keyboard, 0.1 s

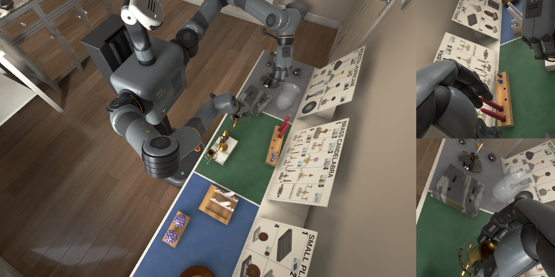R 137 808 531, -2 100 -3, 79 4 61, 21, tips 16 27 124, 25 65 124, 6 65 125, -13 40 59. L 305 673 659, 5 100 3, -4 -3 100, 39, tips 17 -19 124, 26 -74 125, 6 -75 125, -13 -40 66. Base. Camera 996, 0 89 45, 100 0 0

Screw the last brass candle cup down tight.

R> e10 x15 ring 0 1 -1
